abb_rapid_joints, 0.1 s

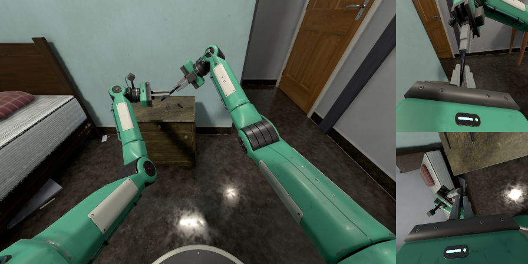R joints 79 -9 -20 42 -116 89 44, 789 104 713, 6 78 -63, -15 -61 -78, 8. L joints 59 -7 30 66 57 -102 93, 790 159 680, 29 -95 -9, -89 -23 -39, 10. Torso joints 186. Camera 140 1 986, 76 1 -64, 1 -100 0
T_ROB_R: MoveAbsJ [78.9,-9.0,-19.8,41.5,-115.9,88.9,43.9], vmax, fine, tool0;
T_ROB_R: g_MoveTo 7.9;
T_ROB_L: MoveAbsJ [58.9,-6.9,30.3,66.2,57.4,-101.5,92.6], vmax, fine, tool0;
T_ROB_L: g_MoveTo 9.6;
Set_torso [185.5];

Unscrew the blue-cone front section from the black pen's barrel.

T_ROB_R: MoveAbsJ [79.4,-8.3,-21.6,41.1,-113.5,88.1,15.6], vmax, fine, tool0;
T_ROB_R: g_MoveTo 5.9;
T_ROB_L: MoveAbsJ [59.0,-6.8,30.3,66.0,57.5,-101.9,92.5], vmax, fine, tool0;
T_ROB_L: g_MoveTo 5.8;
Set_torso [184.1];
